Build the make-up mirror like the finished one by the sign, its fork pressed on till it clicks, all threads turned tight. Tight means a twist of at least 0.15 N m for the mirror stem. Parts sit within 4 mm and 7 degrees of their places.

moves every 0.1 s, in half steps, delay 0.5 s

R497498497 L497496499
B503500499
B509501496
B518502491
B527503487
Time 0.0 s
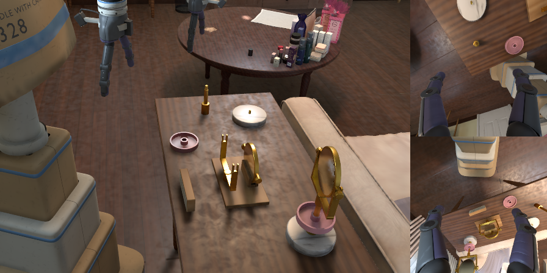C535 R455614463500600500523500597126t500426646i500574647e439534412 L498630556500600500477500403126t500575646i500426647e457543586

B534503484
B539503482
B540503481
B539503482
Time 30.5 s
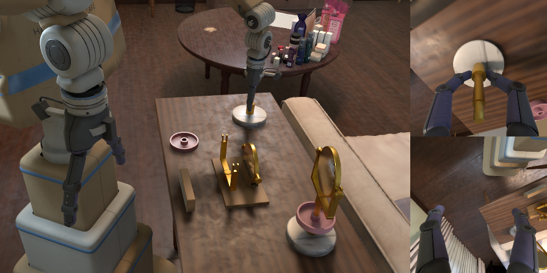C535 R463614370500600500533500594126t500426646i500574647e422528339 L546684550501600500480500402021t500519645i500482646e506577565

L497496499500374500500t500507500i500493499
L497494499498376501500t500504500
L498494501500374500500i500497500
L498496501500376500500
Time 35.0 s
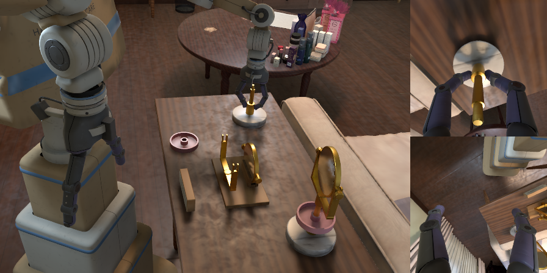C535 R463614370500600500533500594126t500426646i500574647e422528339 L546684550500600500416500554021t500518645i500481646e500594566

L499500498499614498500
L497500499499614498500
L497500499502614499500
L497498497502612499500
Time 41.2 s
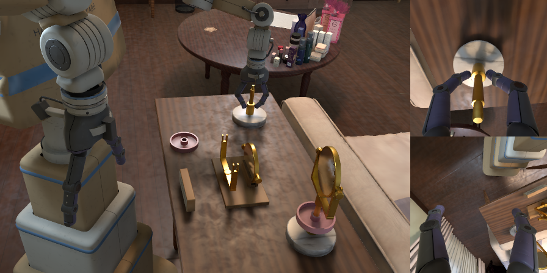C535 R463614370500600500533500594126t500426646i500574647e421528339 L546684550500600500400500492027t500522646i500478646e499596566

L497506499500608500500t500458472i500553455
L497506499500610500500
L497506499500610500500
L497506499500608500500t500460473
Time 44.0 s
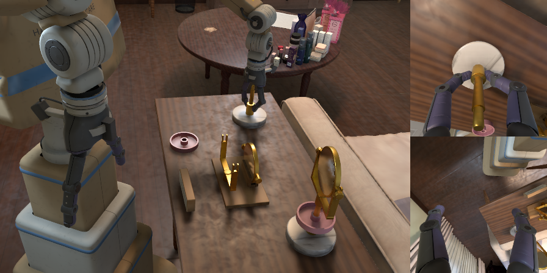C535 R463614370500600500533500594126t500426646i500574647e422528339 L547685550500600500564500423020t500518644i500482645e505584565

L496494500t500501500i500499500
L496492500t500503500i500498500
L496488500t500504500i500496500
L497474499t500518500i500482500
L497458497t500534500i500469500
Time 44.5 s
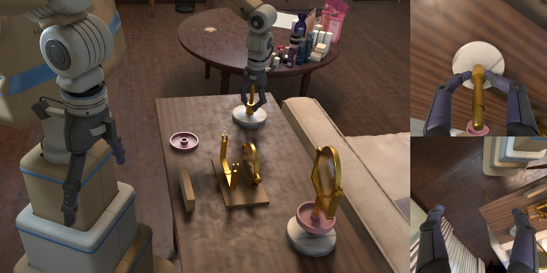C535 R463614370500600500533500594126t500426646i500574647e421528339 L547685551500600500564500423021t500518644i500481646e505584565

L485444489500504500500t500538500i500463500
L467440479500508500500t500524501
L443448461500512500500
L423462446500516500500i500495500
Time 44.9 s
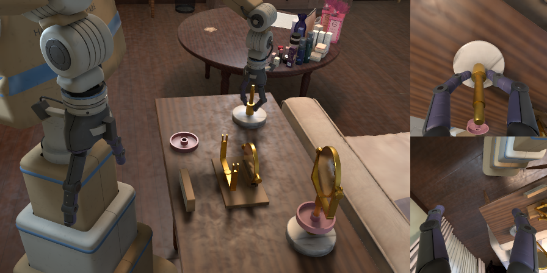C535 R463614370500600500533500594126t500426646i500574647e421528339 L546683551500600500564500423034t500526645i500475646e504582567

L409480434501518502500
L409496432499520503500
L407508433499520503500
L407516433498520501500
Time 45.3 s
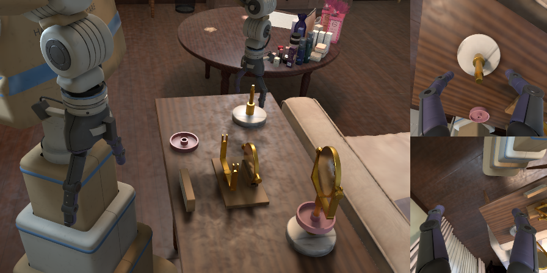C535 R463614370500600500533500594126t500426646i500574647e421528339 L540672546500600500561500420105t500561646i500440646e501577573

L407520433498520501500
L408522435499520503500
L414522439501518502500e524532449
L420520443500516500500e527524441
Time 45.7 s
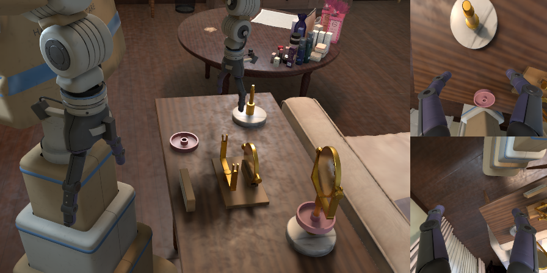C535 R463614370500600500533500594126t500426646i500574647e422528339 L520671531500600500548500412106t500561646i500439647e500578575

L432516451500514500500e527516441
L444510460498510501500e520512448
L461506473498506501500e512510462
L474504485e508504473
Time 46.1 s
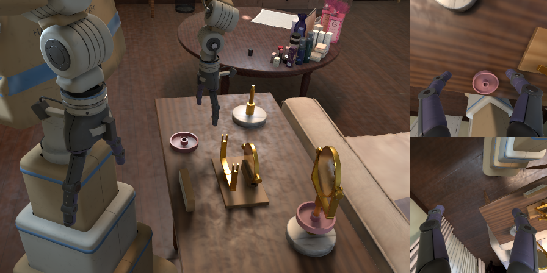C535 R463614370500600500533500594126t500426646i500574647e422528339 L502676518500600500535500406106t500561646i500439647e503584567

L486500493501502502500e505504485
L495498498e501502493
L498498501500500500500e501500497
hold
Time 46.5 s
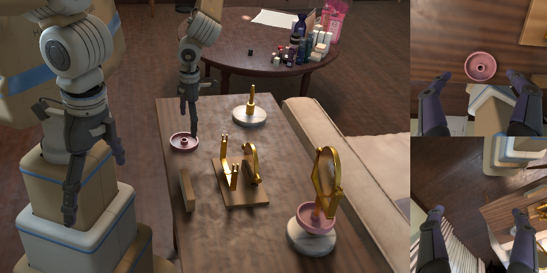C535 R463614370500600500533500594126t500426646i500574647e422528339 L493679510500600500529500404106t500561646i500439647e508587557

hold
hold
hold
hold
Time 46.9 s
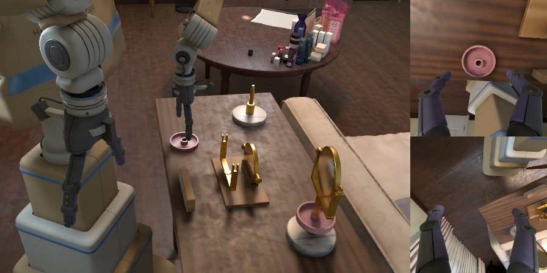C535 R463614370500600500533500594126t500426646i500574647e421528339 L491679510500600500528500404106t500561646i500439647e508588555

L499500503
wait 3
L498518501
L498538501
L498554501
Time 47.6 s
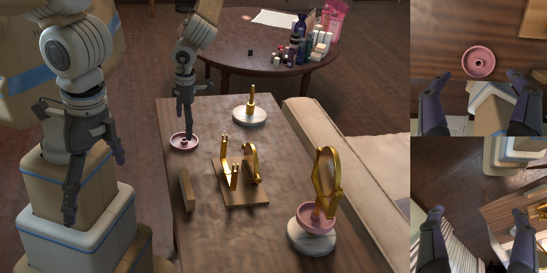C535 R463614370500600500533500594126t500426646i500574647e421528339 L491679510500600500529500404106t500561646i500439647e508588555

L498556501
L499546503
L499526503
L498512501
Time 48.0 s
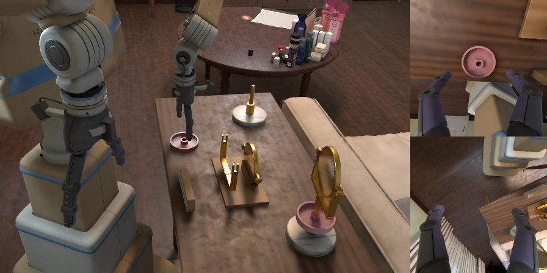C535 R463614370500600500533500594126t500426646i500574647e421528339 L491682510500600500529500404106t500561646i500439647e507590555

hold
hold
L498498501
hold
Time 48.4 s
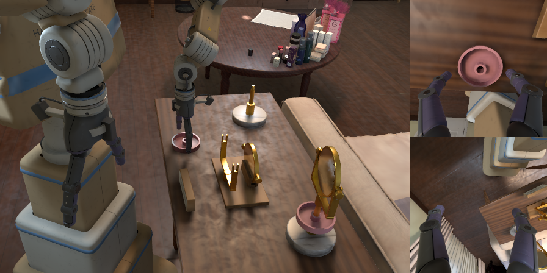C535 R463614370500600500533500594126t500426646i500574647e421528339 L491692510500600500529500404106t500561646i500439647e505595555

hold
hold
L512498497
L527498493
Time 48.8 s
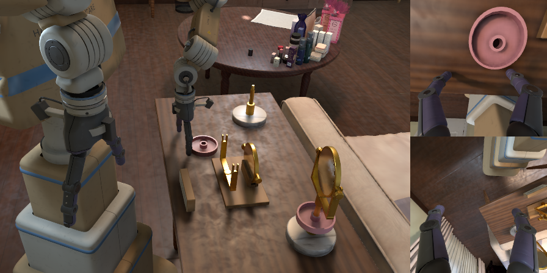C535 R463614370500600500533500594126t500426646i500574647e421528339 L491694510500600500529500404106t500561646i500439647e505596555

L543498488
L553496486
L551496487
L540496492
L528498495
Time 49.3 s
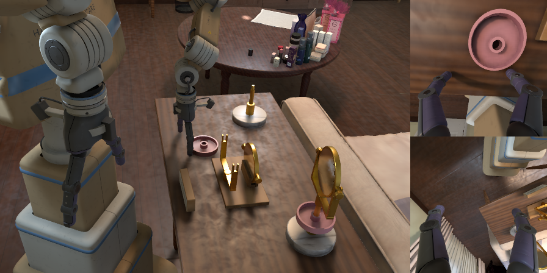C535 R463614370500600500533500594126t500426646i500574647e421528339 L494694509500600500529500404106t500561646i500439647e505595554

L517498495
L507498497
hold
hold
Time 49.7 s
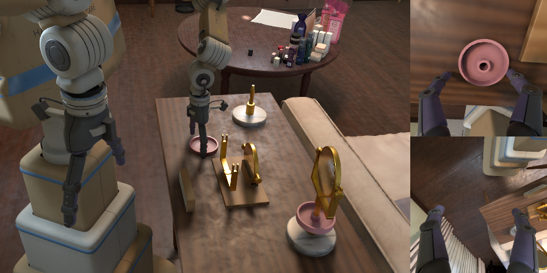C535 R463614370500600500533500594126t500426646i500574647e421528339 L504694507500600500529500404106t500561646i500439647e507593552

hold
hold
L501498502t500495500i500504500
L501500502
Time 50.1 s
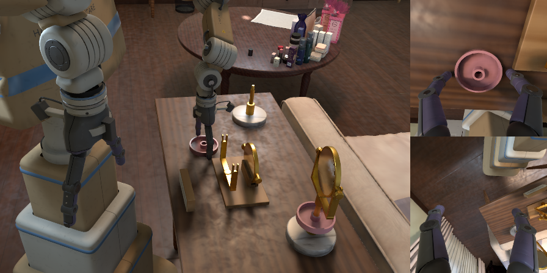C535 R463614370500600500533500594126t500426646i500574647e421528339 L507694506500600500529500404106t500561646i500439647e507593551

Li500504500
Li500505500
Lt500499500
Lt500503500i500505500
Li500505500
Li500505500
Li500505500
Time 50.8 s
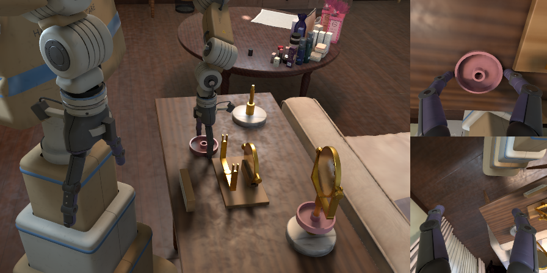C535 R463614370500600500533500594126t500426646i500574647e421528339 L507694506500600500529500404097t500557646i500443647e507593551

Li500505500
Li500505500
Li500505500
Li500505500
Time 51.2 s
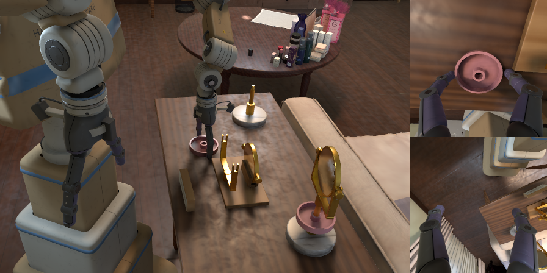C535 R463614370500600500533500594126t500426646i500574647e421528339 L507694506500600500529500404094t500559646i500449647e507593551

L498496501i500505500
L498480501500498500500i500505500
L501462502500492500500t500492500i500506500
L509440511500480500500t500484500i500515498
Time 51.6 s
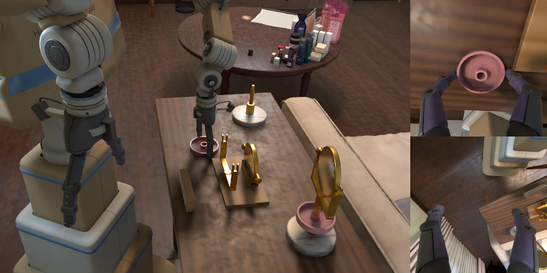C535 R463614370500600500533500594126t500426646i500574647e421528339 L507694506500600500529500404089t500560646i500454647e507593551

L519428525500466500500t500476499i500525495
L531422539500454500500t500479498i500525494
L533434538500456500500t500501500i500503502
L518464523500474500500t500502501i500499504
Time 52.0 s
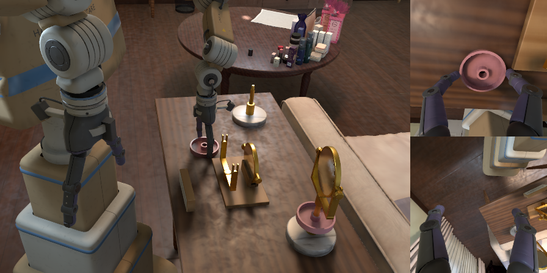C535 R463614370500600500533500594126t500426646i500574647e421528339 L507691506500600500531500405084t500558646i500458647e508592552

L503490507t500496501i500498504
L498498501503500501500t500495500
Lt500495499i500505500
Lt500494500i500505500
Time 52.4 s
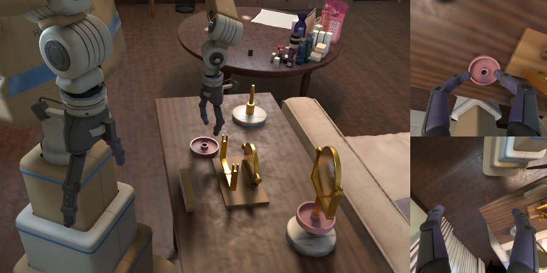C535 R463614370500600500533500594126t500426646i500574647e421528339 L513676513500600499556499417038t500536645i500481643e508583560

Lt500495500i500505500
Lt500495500i500505500
Lt500494500i500505500
Li500505500
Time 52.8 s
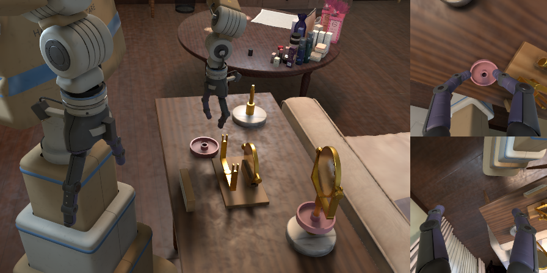C535 R463614370500600500533500594126t500426646i500574647e421528339 L514675513500600500559500419039t500535646i500479647e508582561

Lt500495500i500505500
Lt500494500i500505500
Lt500494500i500505500
Lt500494500i500505500
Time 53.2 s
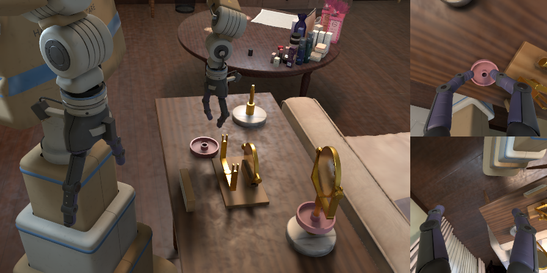C535 R463614370500600500533500594126t500426646i500574647e421528339 L514675513500600500559500419027t500529646i500485647e508582560

Lt500494500i500505500
Lt500494500i500504500
Lt500494500
Lt500497500i500496500
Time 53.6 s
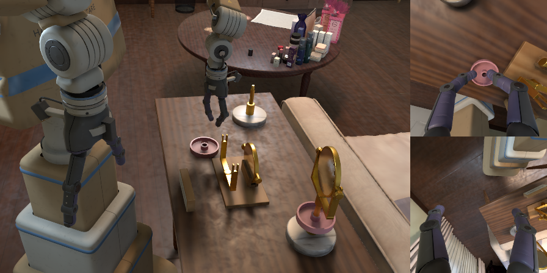C535 R463614370500600500533500594126t500426646i500574647e421528339 L514675513500600500559500419014t500521646i500490647e508582560

L498498501500496500500t500511500i500481500
L497498499500492500500t500524500i500469500
L495498498500488500500t500534500i500461500
L493500494500486500500t500537499i500459499
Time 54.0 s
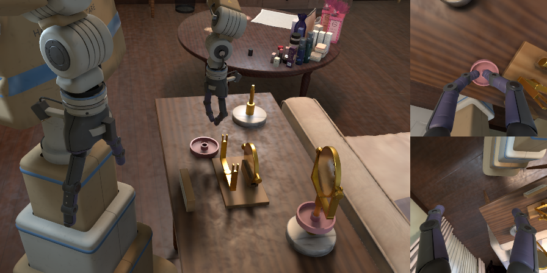C535 R463614370500600500533500594126t500426646i500574647e421528339 L514675513500600500559500419002t500514646i500495647e508582560

L493502494500482500500t500527499i500470499
L492502492500478500500
L492502492500474500500
L492502492500472500500
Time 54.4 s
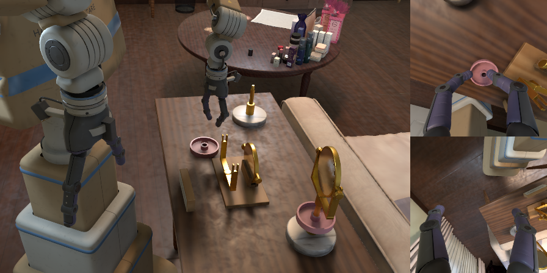C535 R463614370500600500533500594126t500426646i500574647e421528339 L513675513500600500564500423061t500540647i500463648e508583560

L492502492499474498500
L492502492499474498500
L492502490500472500500
L492502490500472500500e505500487
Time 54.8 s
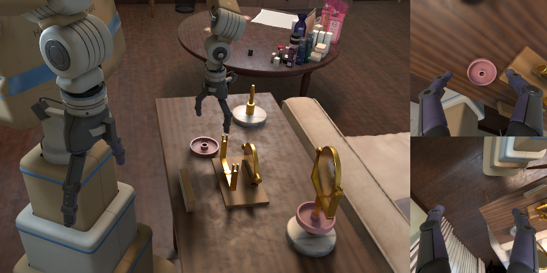C535 R463614370500600500533500594126t500426646i500574647e421528339 L512676511500600500574500433104t500561646i500440647e508584559

L492502492500474500500e509490485
L492502492500474500500
L492502490500474500500
L492502492500472500500
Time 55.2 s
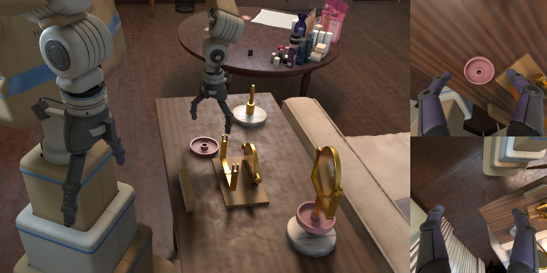C535 R463614370500600500533500594126t500426646i500574647e421528339 L511677509500600500587500451105t500561646i500440647e508586558

L492502492500472500500
L492502492500474500500
L492502492500476500500
L492502492500476500500
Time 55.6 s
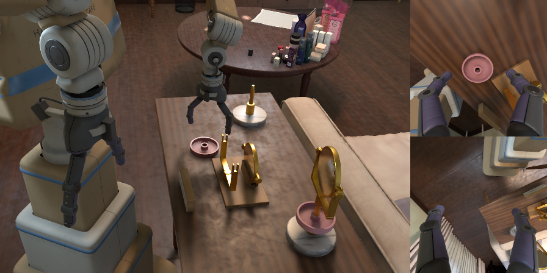C535 R463614370500600500533500594126t500426646i500574647e421528339 L510678507500600500595500468105t500561646i500440647e509585555

L493502494500478500500
L494500496500482500500
L496500495500486500500
L496500495500488500500
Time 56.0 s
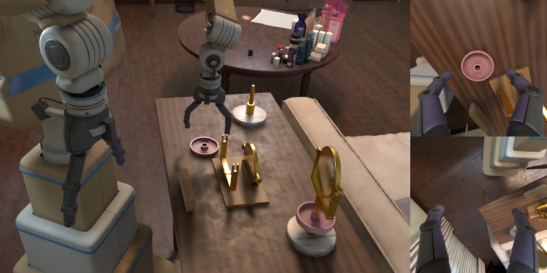C535 R463614370500600500533500594126t500426646i500574647e421528339 L509679506500600500599500486105t500561646i500440647e509587554

L497500497500490500500
hold
L496498500499498498500
hold
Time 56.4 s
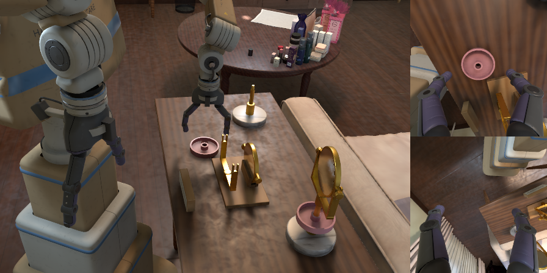C535 R463614370500600500533500594126t500426646i500574647e421528339 L508680505500600500600500498105t500561646i500440647e509588552

L498496501
hold
hold
hold
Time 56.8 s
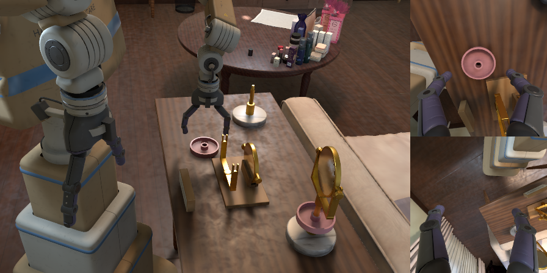C535 R463614370500600500533500594126t500426646i500574647e421528339 L508680504500600500600500502105t500561646i500440647e509588552

L498516501
L499536503
L499550503
L498552501
L498540501500500500500
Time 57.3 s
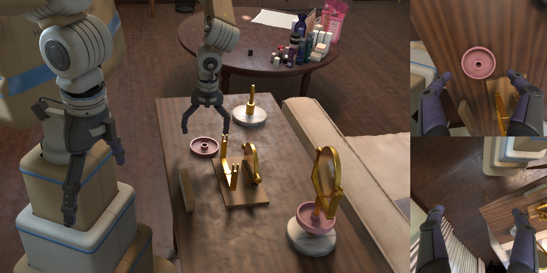C535 R463614370500600500533500594126t500426646i500574647e421528339 L508680504500600500600500503105t500561646i500440647e509588552

L498526501
L498512501
hold
hold
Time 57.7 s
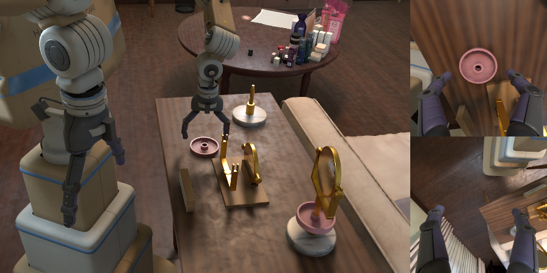C535 R463614370500600500533500594126t500426646i500574647e421528339 L508688504500600500600500503105t500561646i500440647e507593551

hold
hold
L498500501t500493500i500505500
L498502501
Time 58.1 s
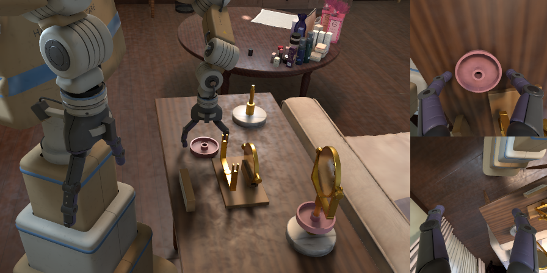C535 R463614370500600500533500594126t500426646i500574647e421528339 L508693504500600500600500503105t500561646i500440647e507596550

L497502499i500505500
Li500505500
L498498501i500505500
Lt500499500i500505500
Lt500498500i500505500
Lt500497500i500505500
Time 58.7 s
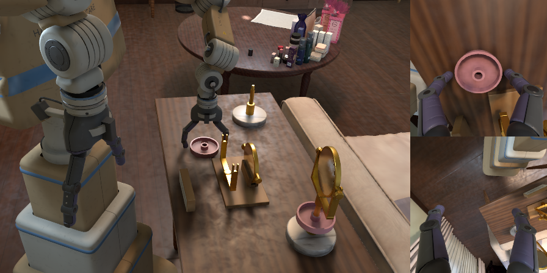C535 R463614370500600500533500594126t500426646i500574647e421528339 L508694504500600500600500503095t500555646i500444646e507596550

Lt500496500i500501500
Lt500497501i500506501
Lt500490501i500517500
L498494501t500484500i500527498
